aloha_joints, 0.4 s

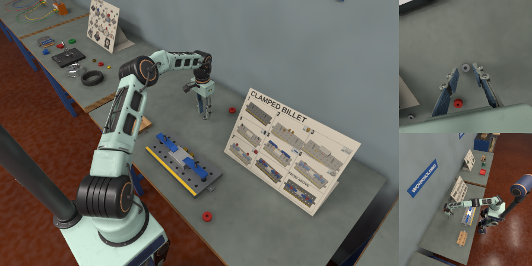R joints -40 64 -32 59 32 65 12, 614 282 46, -2 0 -100, 3 100 0, 42. Torso joints 408. Base. Camera 13 -418 869, 43 54 -73, 73 -68 -7
[-0.707, 1.123, -0.555, 1.029, 0.559, 1.137, 0.209, 0.30, 0.408, 0.000, 0.000, 0.000]

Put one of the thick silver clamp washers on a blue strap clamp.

[-0.702, 1.131, -0.544, 1.033, 0.563, 1.109, 0.179, 0.30, 0.408, 0.000, 0.000, 0.000]
